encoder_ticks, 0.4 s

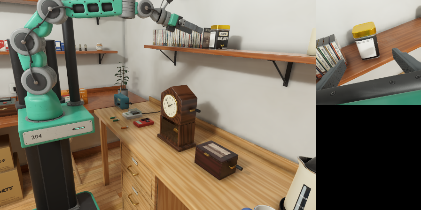R joints -72 -8 36 64 0 17 0, 283 667 626, 30 90 -31, 95 -32 0, 110. Torso joints 575. Camera 1061 -54 580, -79 53 -31, 55 84 3
1233,1960,2452,2772,2051,2237,2047,110,575

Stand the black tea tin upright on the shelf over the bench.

done
